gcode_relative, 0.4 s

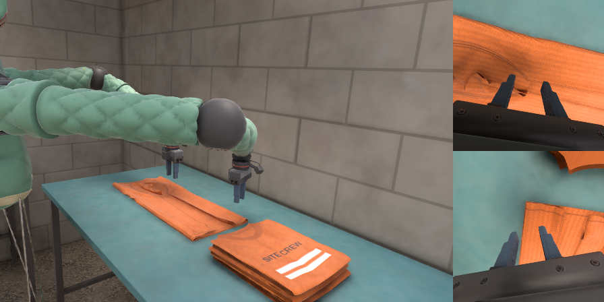R 820 -353 892, 2 0 -100, -93 -36 -1, 37. L 753 25 898, 2 0 -100, 0 -100 0, 46. Base. Camera -23 -1188 1343, 66 72 -22, 75 -66 6

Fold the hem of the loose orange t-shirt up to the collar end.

T1 G91 G1 X-2.8 Y-2.9 Z-0.6 A0.5 B1.0 C11.4 S39.6
T2 G91 G1 X-32.1 Y-69.3 Z3.9 A-0.1 B1.0 C-0.5 S43.0
